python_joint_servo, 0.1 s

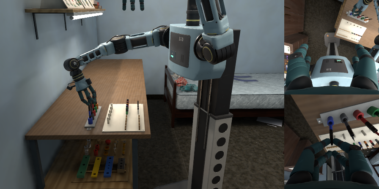R joints 80 28 -96 53 -74 92 -38, 521 -210 140, -36 14 -92, -48 -88 5, 3, tips 19 -9 131, 19 10 131, -19 7 131, -19 -5 131. L joints 162 6 -120 68 -19 107 -37, 348 18 620, 0 0 -100, 0 -100 0, 112, tips 19 66 131, 19 -66 131, -19 -66 131, -19 66 131. Torso joints 788. Base. Camera 635 983 614, -30 -89 -35, -95 32 0
right.servo_j([1.393, 0.495, -1.680, 0.925, -1.293, 1.600, -0.656])
right.gripper.move(0.003)
right.move_thumb(0.019, -0.009, 0.131)
right.move_index(0.019, 0.010, 0.131)
right.move_middle(-0.019, 0.007, 0.131)
right.move_ring(-0.019, -0.005, 0.131)
left.servo_j([2.833, 0.099, -2.087, 1.182, -0.332, 1.871, -0.645])
left.gripper.move(0.112)
left.move_thumb(0.019, 0.066, 0.131)
left.move_index(0.019, -0.066, 0.131)
left.move_middle(-0.019, -0.066, 0.131)
left.move_ring(-0.019, 0.066, 0.131)
torso.move(0.788)
base.move(0.000, 0.000, 0.000)

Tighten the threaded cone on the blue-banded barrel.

right.servo_j([1.360, 0.710, -1.627, 1.180, -1.233, 1.341, 0.031])
right.gripper.move(0.000)
right.move_thumb(0.019, -0.005, 0.130)
right.move_index(0.019, 0.002, 0.128)
right.move_middle(-0.019, 0.002, 0.129)
right.move_ring(-0.019, 0.001, 0.128)
left.servo_j([2.833, 0.098, -2.088, 1.181, -0.332, 1.872, -0.645])
